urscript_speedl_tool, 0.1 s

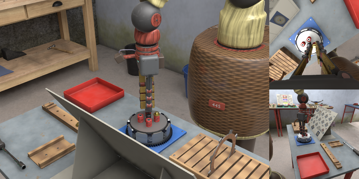R 24 522 838, 0 100 1, -13 -1 99, 15. Camera 620, -2 49 87, 100 3 0

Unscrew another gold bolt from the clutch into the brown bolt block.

speedl(in_tool([0.002, 0.001, -0.025, 0.02, -0.01, 1.10]), a=5)
rq_move(225)
